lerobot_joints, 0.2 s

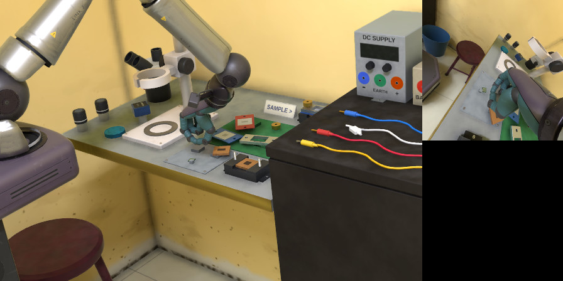R joints 17 54 -12 90 51 67 -148, 489 -84 43, 0 6 -100, 2 100 6, 0, tips 17 40 106, 20 51 108, 7 44 71, -10 40 63, -21 39 57. Torso joints 668. Camera -593 -1151 742, 66 63 -41, 64 -76 -13
{"j1.pos": 17.2, "j2.pos": 54.4, "j3.pos": -11.7, "j4.pos": 90.5, "j5.pos": 50.7, "j6.pos": 67.4, "j7.pos": -148.4, "grip.pos": 0, "thumb_x.pos": 17.1, "thumb_y.pos": 39.5, "thumb_z.pos": 105.9, "index_x.pos": 19.5, "index_y.pos": 50.8, "index_z.pos": 107.6, "middle_x.pos": 6.7, "middle_y.pos": 43.5, "middle_z.pos": 70.6, "ring_x.pos": -9.9, "ring_y.pos": 40.1, "ring_z.pos": 62.7, "little_x.pos": -21.3, "little_y.pos": 39.4, "little_z.pos": 56.6, "t1.pos": 667.6}

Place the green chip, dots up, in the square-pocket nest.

{"j1.pos": 16.3, "j2.pos": 56.1, "j3.pos": -11.1, "j4.pos": 88.8, "j5.pos": 48.3, "j6.pos": 68.4, "j7.pos": -150.2, "grip.pos": 0, "thumb_x.pos": 17.1, "thumb_y.pos": 32.5, "thumb_z.pos": 105.9, "index_x.pos": 17.9, "index_y.pos": 60.4, "index_z.pos": 107.6, "middle_x.pos": 6.7, "middle_y.pos": 43.5, "middle_z.pos": 72.1, "ring_x.pos": -9.9, "ring_y.pos": 40.1, "ring_z.pos": 64.3, "little_x.pos": -21.3, "little_y.pos": 39.5, "little_z.pos": 58.2, "t1.pos": 667.6}
